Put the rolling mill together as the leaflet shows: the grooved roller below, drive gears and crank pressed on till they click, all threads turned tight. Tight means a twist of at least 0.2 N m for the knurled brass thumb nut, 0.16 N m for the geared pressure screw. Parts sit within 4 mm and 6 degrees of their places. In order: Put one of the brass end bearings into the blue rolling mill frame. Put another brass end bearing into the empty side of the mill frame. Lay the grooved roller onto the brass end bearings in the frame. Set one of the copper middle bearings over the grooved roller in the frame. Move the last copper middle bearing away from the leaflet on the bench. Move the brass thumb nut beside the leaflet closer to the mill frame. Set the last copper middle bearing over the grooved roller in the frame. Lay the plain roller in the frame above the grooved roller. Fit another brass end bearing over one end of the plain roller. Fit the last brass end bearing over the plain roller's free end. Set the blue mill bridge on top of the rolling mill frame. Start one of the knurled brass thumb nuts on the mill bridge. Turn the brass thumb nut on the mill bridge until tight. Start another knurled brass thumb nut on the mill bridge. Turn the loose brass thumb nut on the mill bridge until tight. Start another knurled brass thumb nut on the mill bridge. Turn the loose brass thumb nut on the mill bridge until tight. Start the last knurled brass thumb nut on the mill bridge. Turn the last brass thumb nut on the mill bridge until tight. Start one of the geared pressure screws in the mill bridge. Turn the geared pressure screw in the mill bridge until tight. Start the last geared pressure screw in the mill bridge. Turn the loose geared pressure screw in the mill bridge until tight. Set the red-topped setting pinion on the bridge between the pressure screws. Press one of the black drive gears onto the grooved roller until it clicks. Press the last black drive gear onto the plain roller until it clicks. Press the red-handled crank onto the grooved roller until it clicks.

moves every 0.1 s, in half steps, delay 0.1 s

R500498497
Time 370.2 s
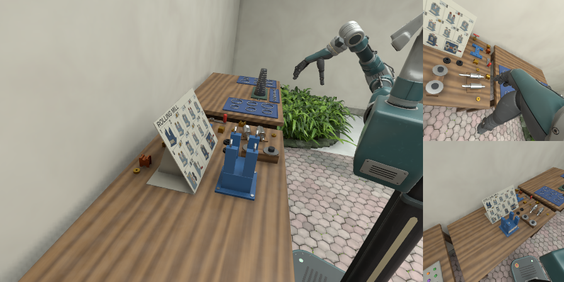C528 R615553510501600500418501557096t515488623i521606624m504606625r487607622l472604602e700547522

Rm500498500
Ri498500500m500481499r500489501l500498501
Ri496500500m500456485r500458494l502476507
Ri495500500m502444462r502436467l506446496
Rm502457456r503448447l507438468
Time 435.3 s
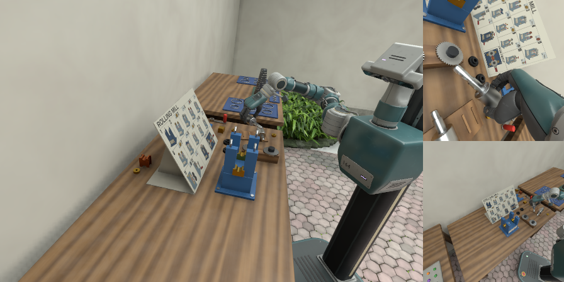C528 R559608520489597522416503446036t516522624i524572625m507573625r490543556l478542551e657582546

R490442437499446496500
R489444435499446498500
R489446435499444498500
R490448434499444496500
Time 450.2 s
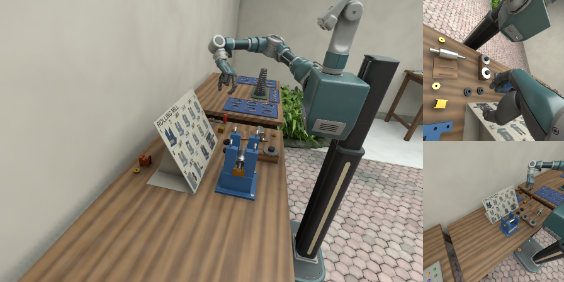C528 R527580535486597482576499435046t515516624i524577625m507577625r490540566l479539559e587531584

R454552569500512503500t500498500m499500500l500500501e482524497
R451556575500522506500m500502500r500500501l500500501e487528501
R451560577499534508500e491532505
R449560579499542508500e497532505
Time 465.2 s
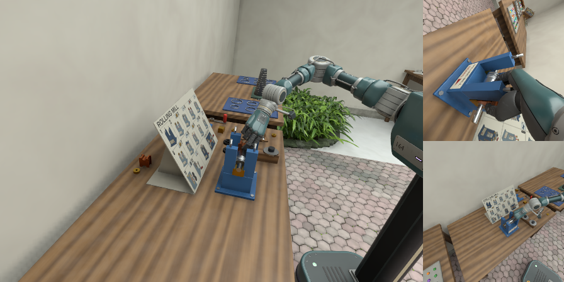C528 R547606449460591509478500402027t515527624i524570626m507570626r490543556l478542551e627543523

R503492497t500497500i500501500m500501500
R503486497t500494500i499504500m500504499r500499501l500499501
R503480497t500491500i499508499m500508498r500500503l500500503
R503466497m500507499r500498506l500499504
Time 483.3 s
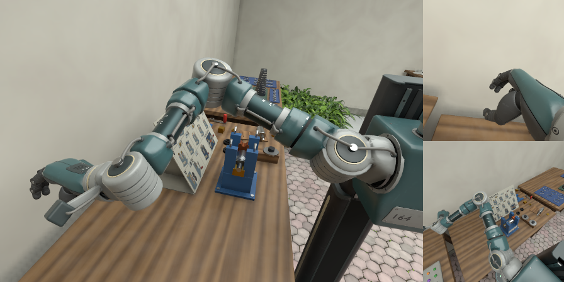C528 R433582336448585510427450547045t515517624i524577626m507577625r490540566l479539560e507533395

R506510498522510492500e481504460
R509508495519510491500e483510465
R509506495516510491500e484512466
R510504494516508491500e486512472
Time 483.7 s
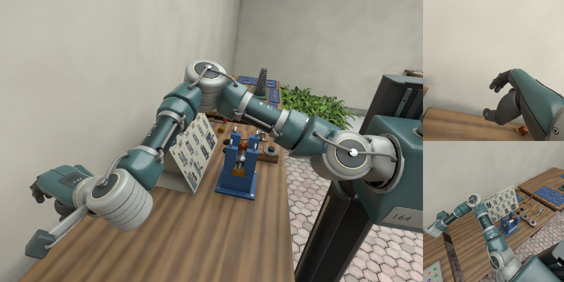C528 R434585336456585529427448544045t515517624i524577626m507577625r490540566l479539560e502534385

R510502496515508492500e488512474
R510500496510506494500e490512479
R509500495509506495500e493508482
R507500496507504496500e494506484
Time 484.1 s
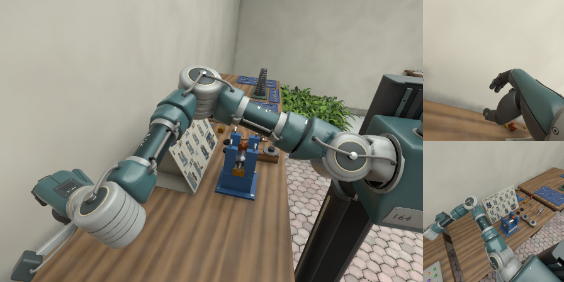C528 R435586336462584538427448543045t515517624i524577626m507577625r490540566l479539560e501536382

R507500499505504496500e495506488
R506500500503502497500e496506493
R506500500e497506497
Re499504498
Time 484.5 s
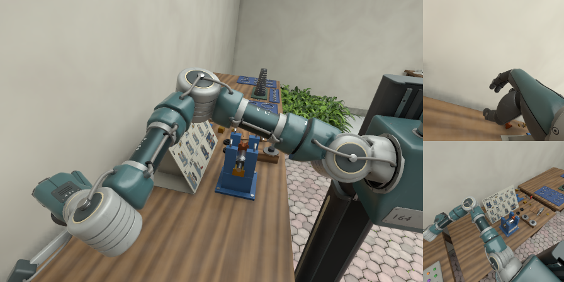C528 R436586335466584542426448543045t515517624i524577626m507577625r490540566l479539560e500536379

R503498500e499502498
Re500500500
Re499502498
Re499504498
Re499504498
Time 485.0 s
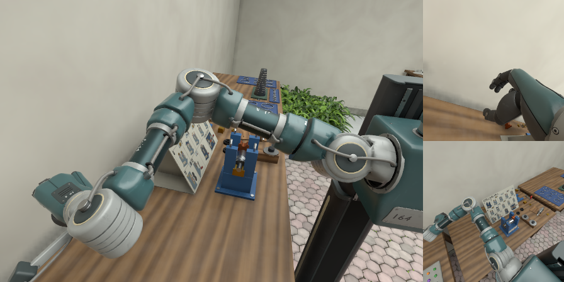C528 R436586335466584543426448543045t515517624i524577626m507577625r490540566l479539560e500536379

Re499504498
hold
hold
Re500496497
Re504476489
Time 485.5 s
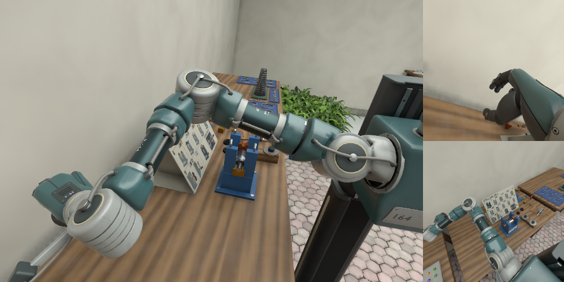C528 R436586335466584543426448543045t515517624i524577626m507577625r490540566l479539560e500537379

R503498503e507462483
Re510452478
Re513446473
R501496502e514446467
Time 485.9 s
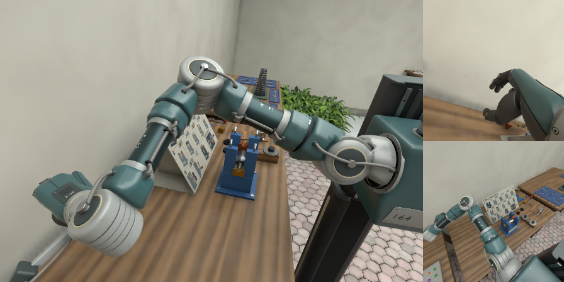C528 R437586335465584543426448543045t515517624i524577626m507577625r490540566l479539560e501530377

Re517448464
Re518448460
Re520448453
Re522450449
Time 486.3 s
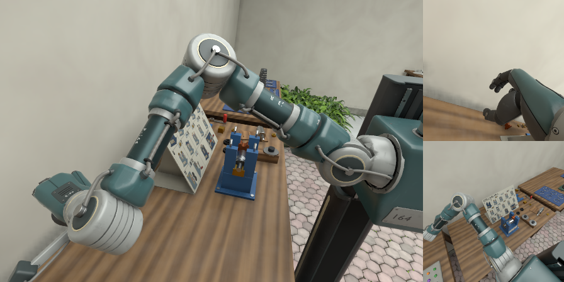C528 R436586335465584543426448542045t515517624i524577626m507577625r490540566l479539560e505518369

Re525454446
R503496503e527456442
Re523466448
hold
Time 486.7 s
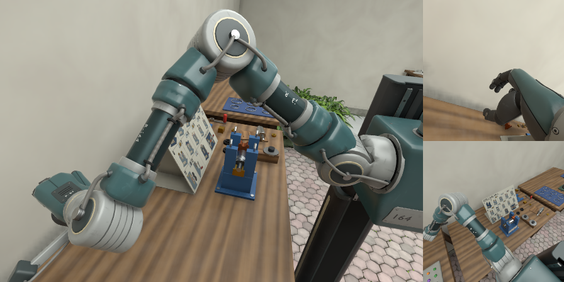C528 R436586335465583543426448542045t515517624i524577626m507577625r490540566l479539560e510508358

hold
hold
R502508517497506500500
R502520536494514502500
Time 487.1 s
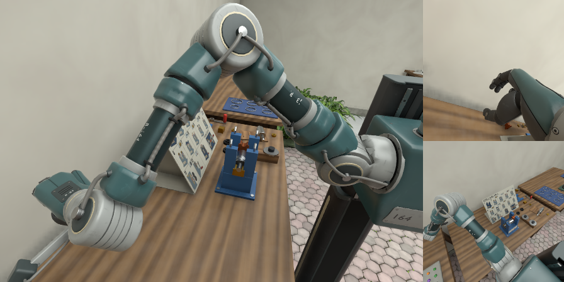C528 R436586336466584543427448544045t515517624i524577626m507577625r490540566l479539560e512506355

R500534561491524502500e485522510
R499544578490530504500e482526513
R500552591488536505500e477532520
R500558601487538506500e476538527
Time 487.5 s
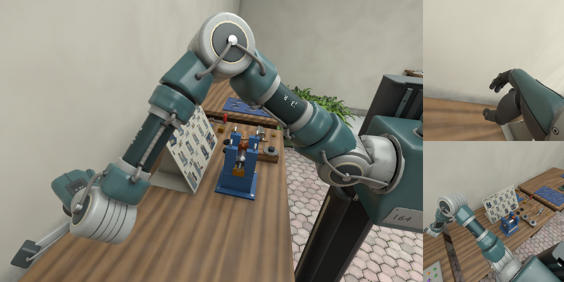C528 R436594348472586543436450558045t515517624i524577626m507577625r490540566l479539560e510509357

R501560605486540505500e477540528
R503560606486542505500e478540527
R504554608487542506500
R505552610487540506500
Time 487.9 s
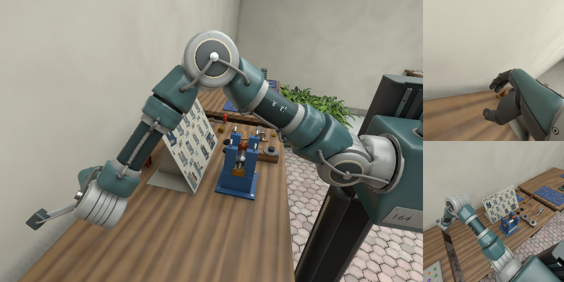C528 R436606369481589541458455579045t515517624i524577626m507577625r490540566l479539560e506515363

R509548611487538503500
R512544611487538503500
R515540612488538505500
R518538612487538506500
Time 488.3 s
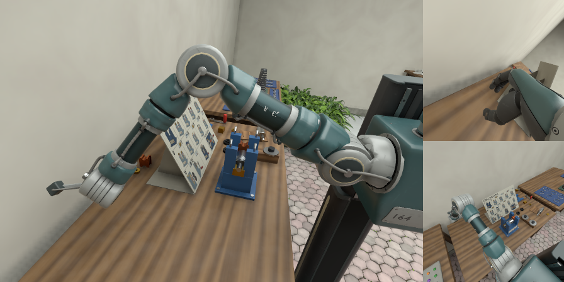C528 R438617391489592536482462591045t515517624i524577626m507577625r490540566l479539560e503521368

R517534605488534505500
R515530593490530504500
R512524572493524504500
R511516552494518502500
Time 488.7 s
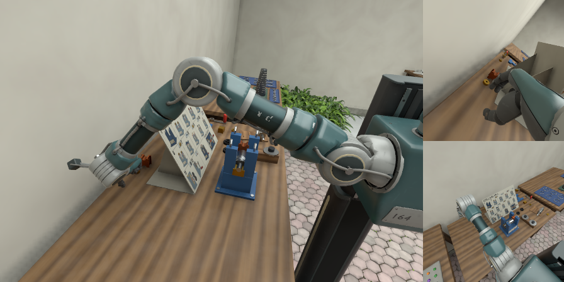C528 R441624412494595531506470595045t515517624i524577626m507577625r490540566l479539560e502526373

R505508527498510501500
R502500509500504500500
hold
hold
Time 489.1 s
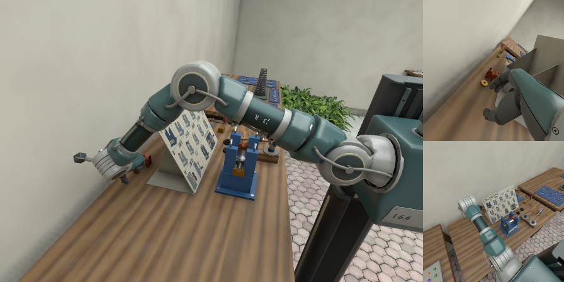C528 R442626417495596529512472595045t515517624i524577626m507577625r490540566l479539560e501529374

hold
R503500500
R504500510
R505498527
R509498550
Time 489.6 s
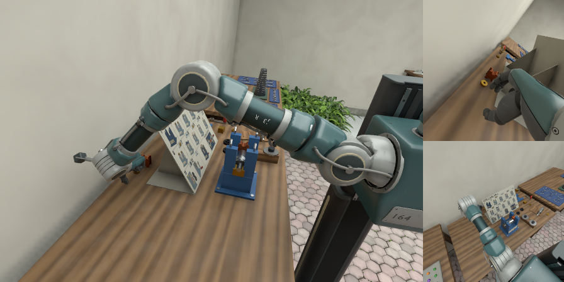C528 R442626417495595529512471595045t515517624i524577626m507577625r490540566l479539560e501529374

R511498570
R513498584
R511498589503500500500
R513498587
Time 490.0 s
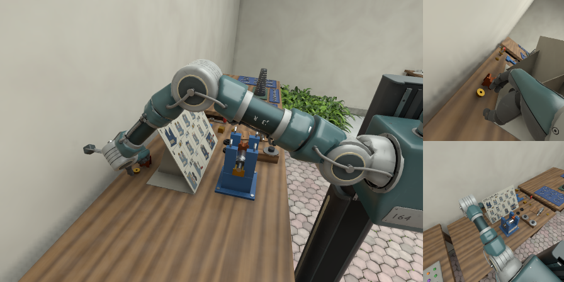C528 R444626433495596529512472595045t515517624i524577626m507577625r490540566l479539560e501530377

R512500580
R511506567
R509518550
R506526534
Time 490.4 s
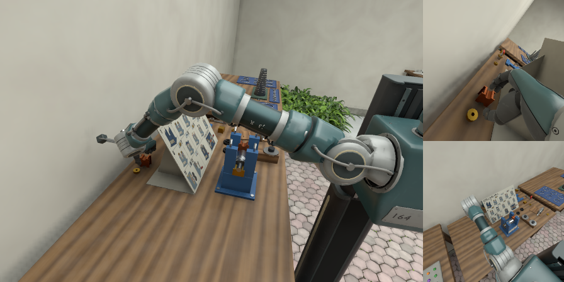C528 R445627448495595530512471595045t515517624i524577626m507577625r490540566l479539560e501534379

R504528520
R504526510
R504524505
R506518500
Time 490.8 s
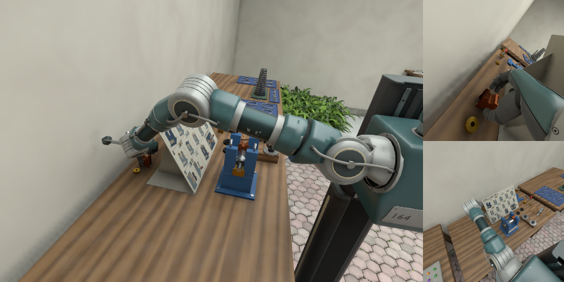C528 R446633453495595530513471595045t515517624i524577626m507577625r490540566l479539560e499542379

R504508499
hold
hold
hold
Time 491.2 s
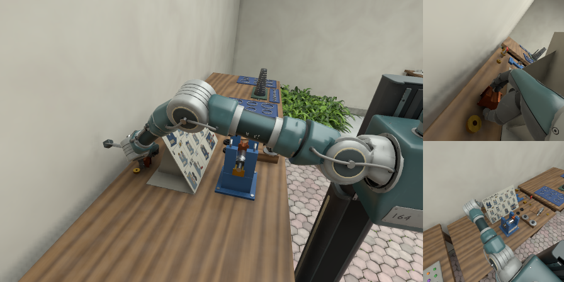C528 R446635454495595530513471595045t515517624i524577626m507577625r490540566l479539560e498543379

hold
hold
R506496498
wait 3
Rt500503500i500496500m500497500
Rt500508500i500491500m500491500
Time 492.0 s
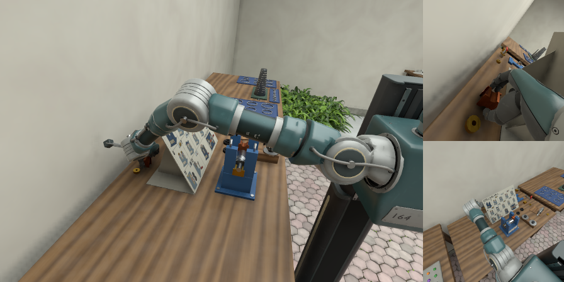C528 R446635454495595530513471595045t515517624i524577626m507577625r490540566l479539560e498542379

Rt500512500i500487500m500488500
Rt500511500i500488500m500488500
Rt500503500i500498499m500499499
Rt501507498i499496498m499497498r500500499l500500499
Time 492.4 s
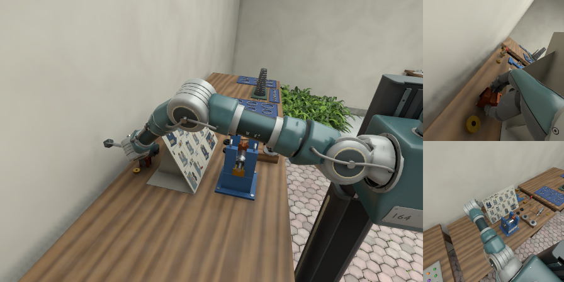C528 R446635454495595530513471595027t515525625i524567627m507567626r490540566l479539560e498542379

Rt502517495i499492497m499493496r500500497l500500497
Rt503523492i498487496m499489495
Rr500500497l501500497
R503490497t502523493i498485496m500487496r500500497l501501497
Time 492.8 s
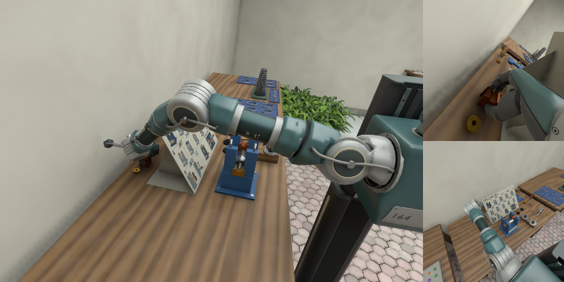C528 R446635454495595530513471595025t515527624i524567625m506567624r490540563l479539557e498542379

R503480495
R501466489r500500497l500500498
R501458480t502525492m499490497r499500497l500500498
R502456475
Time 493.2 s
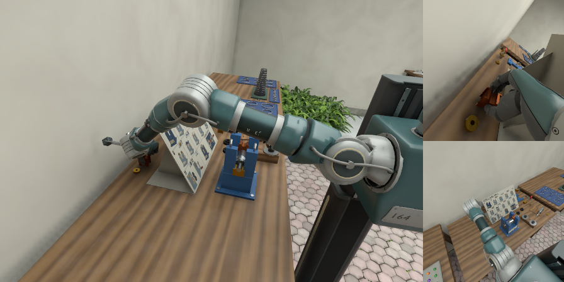C528 R446631452495595530513471595024t515526624i523565625m507565625r491540560l479539554e499539379

R502464472
R500478482i499488496m500490496r500501498l500501498
hold
R500496497
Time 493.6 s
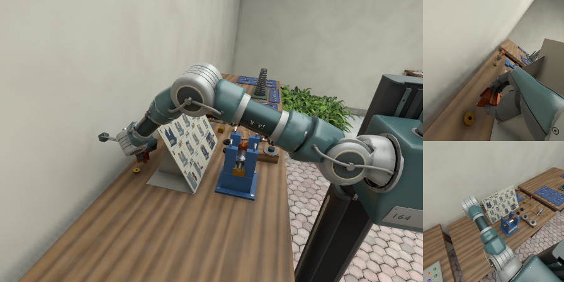C528 R446626448495595530513471595024t514526624i524565625m506565625r490540557l479540552e501533379

hold
R503496495t503526491i498489497r500502499l500501499
R501496480
R497496460
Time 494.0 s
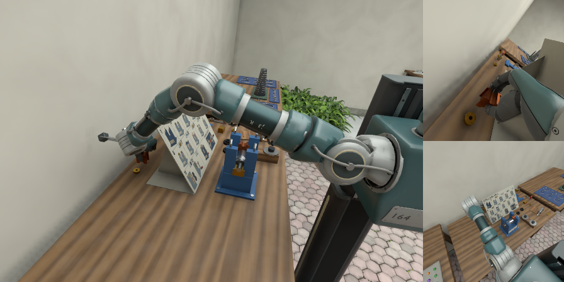C528 R446626448495595530512471595024t514526624i524565625m507565625r490542556l478541551e501533379

R494496436
R493498416500502500500
R491498402
R490498397498500501500
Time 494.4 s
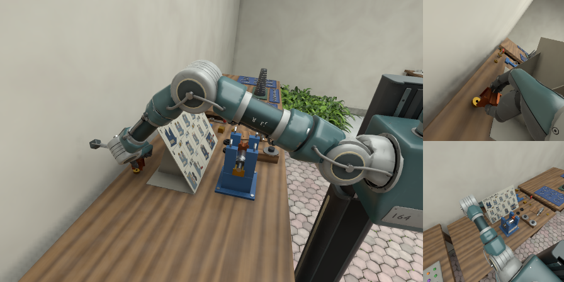C528 R444626434495595530513470595024t514526624i524565625m507566625r490543556l478542550e501530377

R493498392496498501500
R499500389494498500500
R510500387493498501500
R520502387493496501500
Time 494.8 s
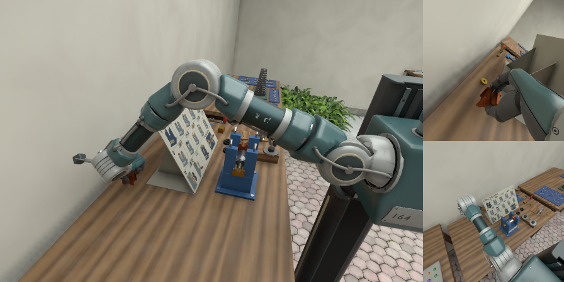C528 R442626412495596528512472595024t514526624i524565625m507566625r490543556l478542550e501528374

R535504388493496501500
R544508392493496501500
R546510401493496501500
R543508412
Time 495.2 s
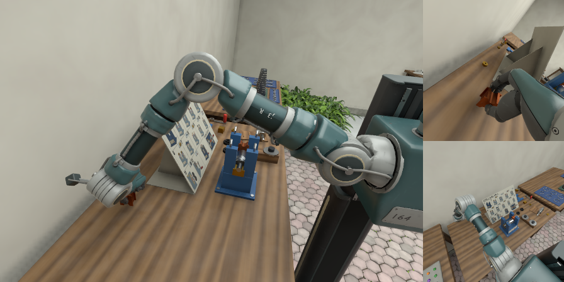C528 R449627389493597524509477597024t514526624i524565625m507566625r490543556l478542550e502525372

R534506430494498500500
R526504451t504525491i498488496
R513500475
R506498492
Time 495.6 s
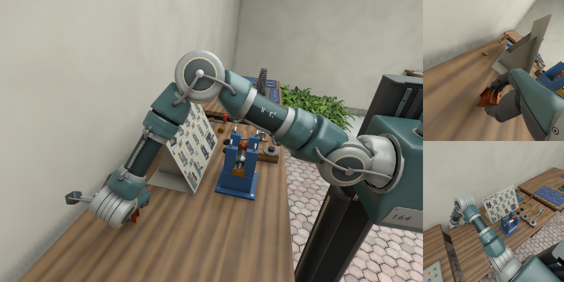C528 R455629376492597521508479597024t515526624i524566625m507566625r490543556l478542550e502525371

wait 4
R501498502
hold
R501498502
hold
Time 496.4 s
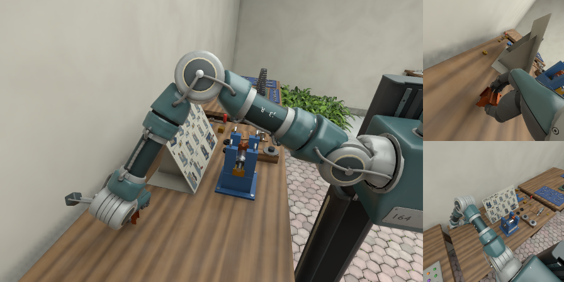C528 R455629376493597521508479598024t515526624i523566625m507566625r490543556l478542550e502525371

hold
R503510500500496500500
R504520499501494502500
R506524500503494500500
R503516500
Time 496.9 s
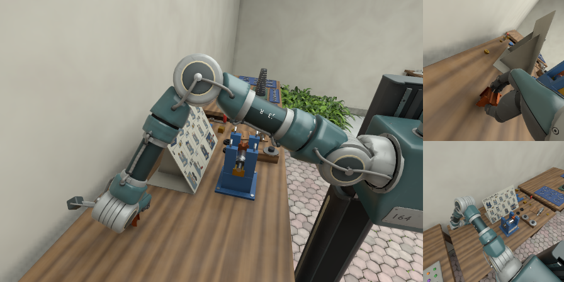C528 R455632376492597522505479598024t515526624i523566625m507566625r490543556l478542550e501526371

R501512502
R503510500
R503506500
hold
